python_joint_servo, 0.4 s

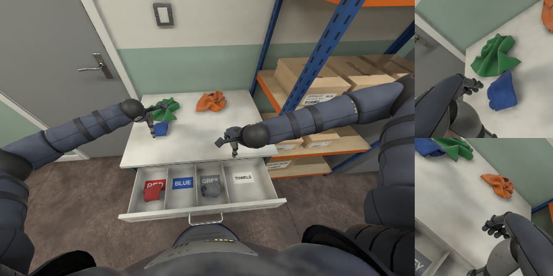R joints 102 43 -126 129 -143 61 -82, 461 -138 903, 0 -1 -100, 99 14 0, 76, tips 15 1 124, 21 92 125, 4 92 126, -12 93 122, -28 95 107. L joints 69 45 -80 100 40 -75 74, 606 221 907, 0 -1 -100, -97 -26 0, 96, tips 15 12 123, 21 -106 124, 4 -106 125, -13 -107 122, -28 -104 102. Torso joints 700. Base. Head -5 52. Camera 125 -6 1405, 61 -5 -79, -9 -100 0
right.servo_j([1.787, 0.752, -2.204, 2.249, -2.489, 1.072, -1.440])
right.gripper.move(0.076)
right.move_thumb(0.015, 0.001, 0.124)
right.move_index(0.021, 0.092, 0.125)
right.move_middle(0.004, 0.092, 0.126)
right.move_ring(-0.012, 0.093, 0.122)
right.move_little(-0.028, 0.095, 0.107)
left.servo_j([1.210, 0.793, -1.389, 1.743, 0.697, -1.315, 1.287])
left.gripper.move(0.096)
left.move_thumb(0.015, 0.012, 0.123)
left.move_index(0.021, -0.106, 0.124)
left.move_middle(0.004, -0.106, 0.125)
left.move_ring(-0.013, -0.107, 0.122)
left.move_little(-0.028, -0.104, 0.102)
torso.move(0.700)
base.move(0.000, 0.000, 0.000)
head.move(-0.088, 0.907)

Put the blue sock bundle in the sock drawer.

right.move_middle(0.004, 0.093, 0.126)
right.move_little(-0.028, 0.095, 0.108)
left.servo_j([1.209, 0.707, -1.388, 1.580, 0.692, -1.256, 1.223])
left.move_little(-0.028, -0.105, 0.102)
head.move(-0.086, 0.907)
